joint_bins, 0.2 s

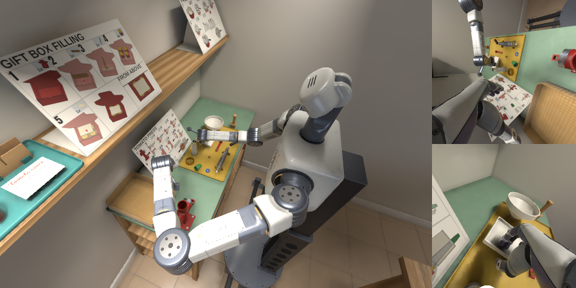R joints 29 18 -26 62 -13 -85 112, 602 -372 852, 20 -4 -98, -2 -100 4, 27, tips 15 26 124, 24 68 125, 7 68 125, -10 40 66, -22 39 60. L joints 75 43 -85 98 85 -48 -71, 596 101 1091, 59 0 -80, 30 93 22, 96, tips 15 12 123, 21 -106 124, 4 -106 125, -13 -107 122, -28 -104 102. Torso joints 868. Base. Camera 198 572 1891, 21 -67 -72, -93 -36 6

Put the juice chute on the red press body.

129 128 129 125 129 130 128 73 128 128 128 128 128 128 128 128 128 128 128 128 128 128 128 128 128 128 128 128 128 128 255 128 128 128 128 128 128 128 128 128 128 128 128 128 128 128 128 128 128 128
